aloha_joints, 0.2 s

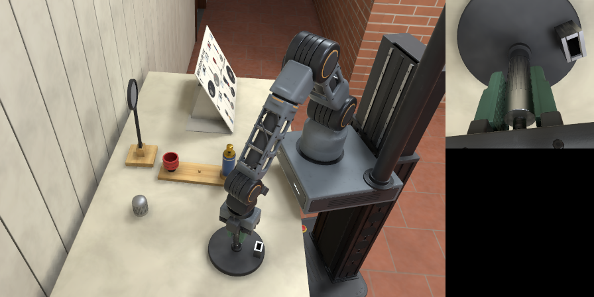R joints -36 33 113 0 33 167, 399 246 914, 0 0 -100, -75 67 0, 24. Torso joints 556. Base. Camera 596 815 1753, -18 -73 -66, -98 21 4
[-0.626, 0.579, 1.975, 0.006, 0.583, 2.922, 0.26, 0.556, 0.000, 0.000, 0.000]

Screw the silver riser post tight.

[-0.625, 0.579, 1.976, 0.005, 0.582, 2.915, 0.38, 0.556, 0.000, 0.000, 0.000]
